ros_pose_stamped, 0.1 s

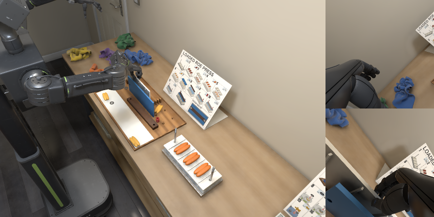R 601 20 141, 1 -18 -98, 100 0 1, 2, tips 13 32 104, 20 46 105, 6 47 105, -8 33 50, -18 34 45. L 512 347 451, 19 -2 -98, -98 9 -20, 81, tips 13 10 103, 18 -89 104, 3 -90 105, -11 -90 102, -24 -88 86. Base. Camera 72 -1055 1082, 39 58 -71, 83 -55 0
right_pose: {position: {x: 0.6012, y: 0.0199, z: 0.1409}, orientation: {x: 0.703, y: 0.706, z: -0.060, w: 0.064}}
right_gripper: {position: 0.0016}
right_thumb: {thumb_x: 0.0132, thumb_y: 0.0323, thumb_z: 0.1040}
right_index: {index_x: 0.0203, index_y: 0.0465, index_z: 0.1052}
right_middle: {middle_x: 0.0061, middle_y: 0.0465, middle_z: 0.1051}
right_ring: {ring_x: -0.0080, ring_y: 0.0335, ring_z: 0.0502}
right_little: {little_x: -0.0178, little_y: 0.0336, little_z: 0.0451}
left_pose: {position: {x: 0.5124, y: 0.3468, z: 0.4515}, orientation: {x: -0.669, y: 0.737, z: -0.074, w: 0.065}}
left_gripper: {position: 0.0806}
left_thumb: {thumb_x: 0.0126, thumb_y: 0.0103, thumb_z: 0.1033}
left_index: {index_x: 0.0177, index_y: -0.0890, index_z: 0.1042}
left_middle: {middle_x: 0.0033, middle_y: -0.0895, middle_z: 0.1052}
left_ring: {ring_x: -0.0105, ring_y: -0.0901, ring_z: 0.1021}
left_little: {little_x: -0.0237, little_y: -0.0879, little_z: 0.0857}
base: {forward: 0.0000, left: 0.0000, turn_left: 0.000}

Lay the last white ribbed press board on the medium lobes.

right_pose: {position: {x: 0.6011, y: 0.0207, z: 0.1841}, orientation: {x: 0.704, y: 0.705, z: -0.061, w: 0.064}}
right_gripper: {position: 0.0000}
right_thumb: {thumb_x: 0.0188, thumb_y: 0.0683, thumb_z: 0.0795}
right_index: {index_x: 0.0157, index_y: 0.0269, index_z: 0.0951}
right_middle: {middle_x: 0.0031, middle_y: 0.0266, middle_z: 0.0929}
right_ring: {ring_x: -0.0080, ring_y: 0.0335, ring_z: 0.0487}
right_little: {little_x: -0.0177, little_y: 0.0334, little_z: 0.0436}
left_pose: {position: {x: 0.5117, y: 0.3470, z: 0.4518}, orientation: {x: -0.669, y: 0.737, z: -0.075, w: 0.065}}
base: {forward: -0.0002, left: 0.0000, turn_left: 0.000}
